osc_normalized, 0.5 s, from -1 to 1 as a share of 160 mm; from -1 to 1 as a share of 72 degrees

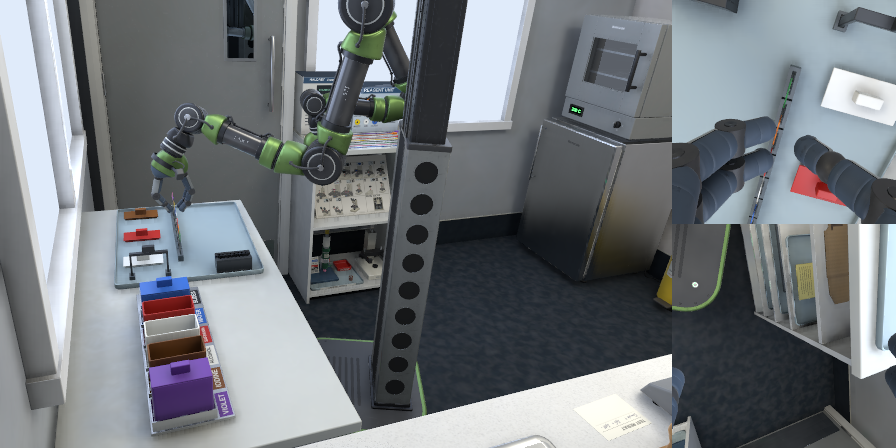R 225 -175 128, 35 18 -92, 87 31 39, 126, tips 0 -75 146, 12 74 147, -12 74 147. L 537 197 153, -6 -4 -100, 87 49 -7, 12, tips 0 15 146, 12 -14 146, -12 -14 146. Base. Camera 136 1503 746, -2 -90 -43, -100 -1 7

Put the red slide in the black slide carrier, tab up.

[0.002, -0.004, -0.001, 0.000, 0.000, 0.000, -1.00, 0.000, 0.000, 0.000, 0.000, 0.000, 0.000, 0.000, 0.000, 0.000, 0.069, -0.249, -0.252, 0.004, 0.002, -0.080, 0.81, 0.000, 0.000, 0.000, 0.000, 0.000, 0.000, 0.000, 0.000, 0.000, 0.000, 0.000, 0.000]
